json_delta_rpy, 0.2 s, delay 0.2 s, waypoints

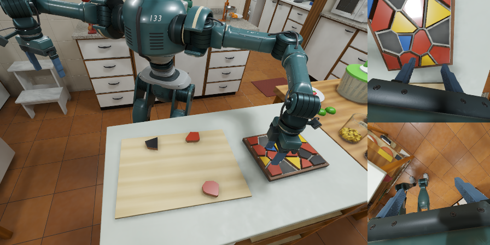R 385 -263 1082, 0 0 -100, 0 -100 0, 110. L 326 595 951, -1 1 -100, 95 30 -1, 57. Base. Camera 792 432 1441, -68 -24 -69, -37 93 5

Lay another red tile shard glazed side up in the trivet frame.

{"right": {"position": {"x": 0.0, "y": -0.1, "z": 0.0}}, "left": {"position": {"x": 87.9, "y": -82.1, "z": -0.7}, "rotation": {"roll": -0.4, "pitch": -0.2, "yaw": -5.5}}, "base": {"forward": 0.1, "left": -0.1, "turn_left": 0.0}}
